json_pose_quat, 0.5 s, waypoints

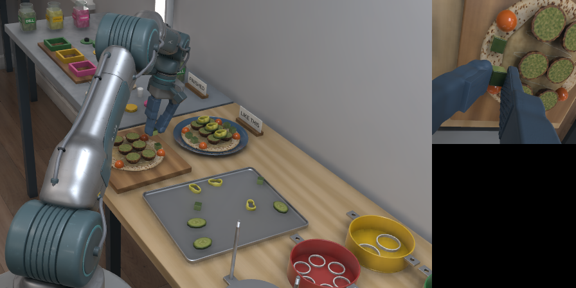R 606 340 73, -20 7 -98, -92 32 21, 15. Base. Camera -392 -594 868, 70 50 -52, 62 -78 9
{"arm": {"position": [0.606, 0.340, 0.073], "rotation": [0.063, 0.575, -0.811, -0.087], "gripper": 0.015}, "base": [0.000, 0.000, 0.000]}

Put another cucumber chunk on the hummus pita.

{"arm": {"position": [0.603, 0.342, 0.047], "rotation": [0.063, 0.568, -0.816, -0.087], "gripper": 0.011}}
